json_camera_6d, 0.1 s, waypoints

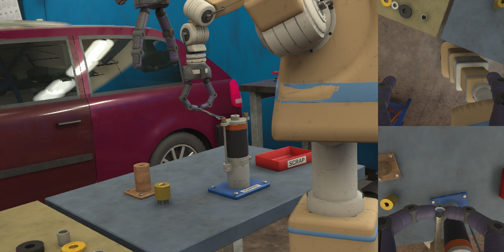R 34 -48 1458, 7 98 19, 89 -15 43, 10, tips 0 -15 130, 0 12 130. L -63 -133 921, 7 98 19, 43 -21 88, 126, tips 0 75 146, 0 -74 147. Base. Camera 470, -7 -98 -19
{"right": {"position": [0.034, -0.048, 1.458], "rotation": [-0.450, -0.141, 0.882, 0.890, -0.150, 0.431], "gripper": 0.010, "thumb": [0.000, -0.015, 0.130], "index": [0.000, 0.012, 0.130]}, "left": {"position": [-0.063, -0.133, 0.921], "rotation": [-0.900, -0.017, 0.435, 0.429, -0.206, 0.880], "gripper": 0.126, "thumb": [0.000, 0.075, 0.146], "index": [0.000, -0.074, 0.147]}, "base": [0.000, 0.000, 0.000]}

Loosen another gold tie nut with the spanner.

{"right": {"position": [0.040, -0.045, 1.453], "rotation": [-0.439, -0.141, 0.888, 0.896, -0.149, 0.419], "gripper": 0.000, "thumb": [0.000, 0.002, 0.118], "index": [0.000, -0.015, 0.109]}, "left": {"position": [-0.063, -0.133, 0.921], "rotation": [-0.901, -0.018, 0.434, 0.428, -0.206, 0.880], "gripper": 0.126, "thumb": [0.000, 0.075, 0.146], "index": [0.000, -0.074, 0.147]}, "base": [0.000, 0.000, 0.000]}
